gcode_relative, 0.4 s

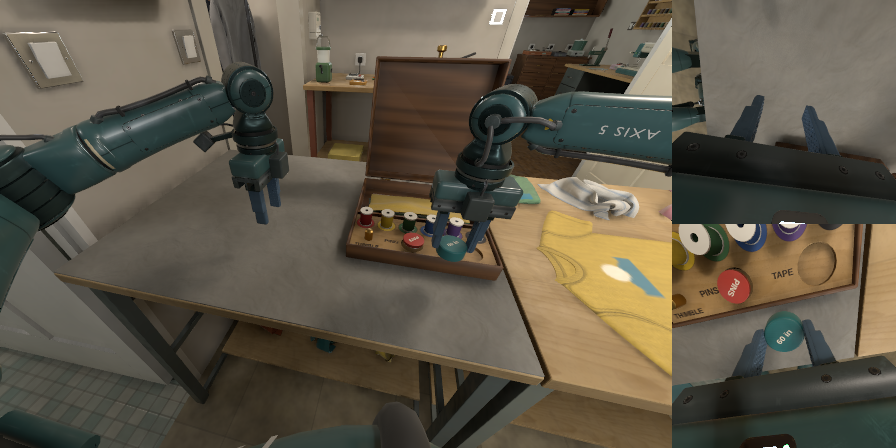R 476 -113 101, 0 1 -100, 0 -100 -1, 45. L 485 229 115, 0 1 -100, 100 -1 0, 49. Base. Head 12 38. Camera 114 18 395, 77 16 -61, 21 -98 0

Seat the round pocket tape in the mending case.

T1 G91 G1 X32.6 Y-32.3 Z-5.0 A0.0 B0.0 C0.0 S42.9
